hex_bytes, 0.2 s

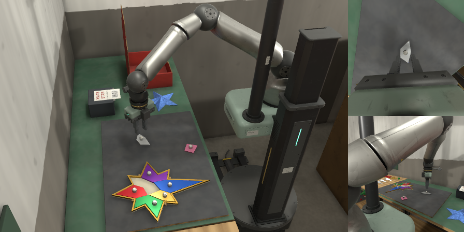R -126 888 1009, 0 100 0, 72 0 69, 29. Base. Camera 960, 0 63 78, 100 -1 0

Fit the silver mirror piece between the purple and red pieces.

7F77F78B3800800800BD8800800800
